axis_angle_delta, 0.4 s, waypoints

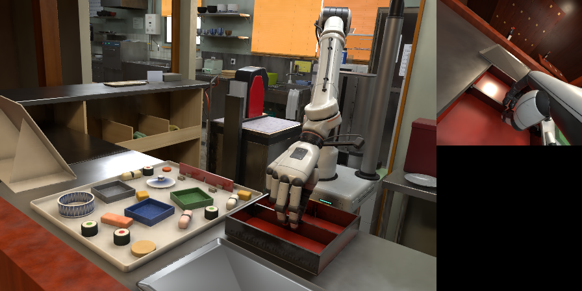R 507 152 975, 7 1 -100, 100 0 7, 16, tips 21 48 177, 33 85 178, 9 85 178, -14 56 93, -30 55 84. Base. Camera 1295 524 1407, -75 -60 -28, -64 77 5

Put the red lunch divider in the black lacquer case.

position: 0.0 0.0 0.6; rotation: 0.17 -0.98 0.00 0.5; gripper: 1.6; thumb: 0.0 0.0 0.0; index: 0.0 0.1 0.0; middle: 0.0 0.0 0.0; ring: 0.0 0.0 0.1; little: 0.0 0.0 0.0
base: 0.0 0.0 0.0
